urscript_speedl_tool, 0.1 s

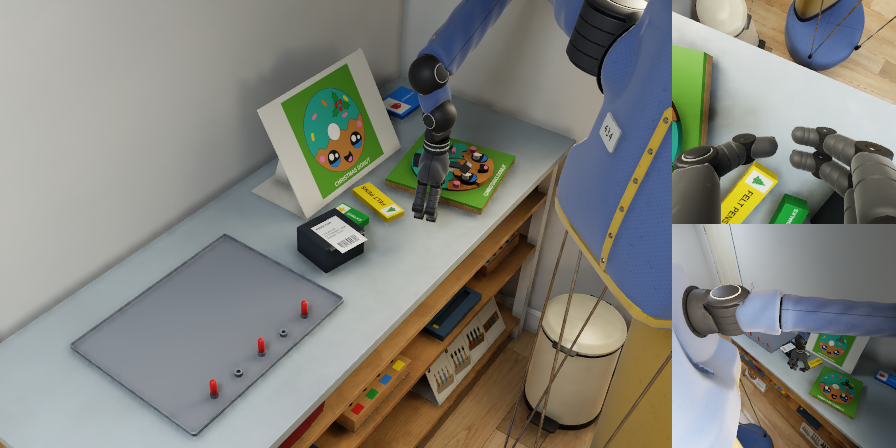R 239 1207 1551, 0 100 -3, -35 -3 -94, 14, tips 0 -19 159, 15 18 160, -15 18 160. Camera 1276, 1 63 78, 100 -1 0

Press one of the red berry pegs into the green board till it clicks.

speedl(in_tool([-0.057, 0.171, 0.004, 0.00, 0.00, 0.00]), a=5)
rq_move(231)
set_thumb([0.000, 0.000, 0.000])
set_index([0.000, 0.000, 0.000])
set_middle([0.000, 0.000, 0.000])
